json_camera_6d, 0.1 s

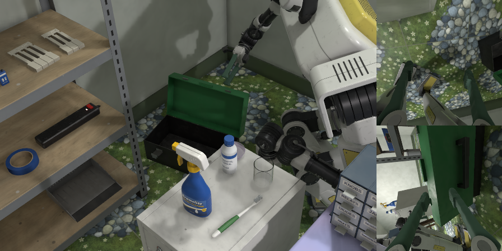R 181 -220 2241, -47 82 -31, 21 45 87, 49. L 290 191 1745, 11 62 78, -42 -68 60, 124. Camera 1661, -7 -74 -67
{"right": {"position": [0.181, -0.220, 2.241], "rotation": [-0.855, -0.347, 0.385, 0.208, 0.450, 0.869], "gripper": 0.049}, "left": {"position": [0.290, 0.191, 1.745], "rotation": [-0.899, 0.394, -0.190, -0.425, -0.681, 0.597], "gripper": 0.124}}

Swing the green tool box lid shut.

{"right": {"position": [0.181, -0.198, 2.275], "rotation": [-0.759, -0.484, 0.436, 0.222, 0.438, 0.871], "gripper": 0.046}, "left": {"position": [0.290, 0.191, 1.745], "rotation": [-0.899, 0.394, -0.190, -0.425, -0.681, 0.597], "gripper": 0.124}}
